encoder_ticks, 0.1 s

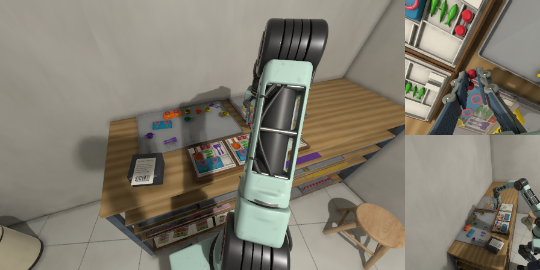R joints 32 36 -2 86 -1 52 14, 512 -332 77, 7 -9 -99, 74 67 -1, 18. Torso joints 264. Base. Camera -3 108 604, 67 -23 -70, -33 -94 0
2413,2456,2023,3028,2038,2634,2212,18,264,0,0,2048

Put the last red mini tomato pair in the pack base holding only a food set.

2452,2474,1987,2998,2055,2642,2247,12,264,0,0,2048
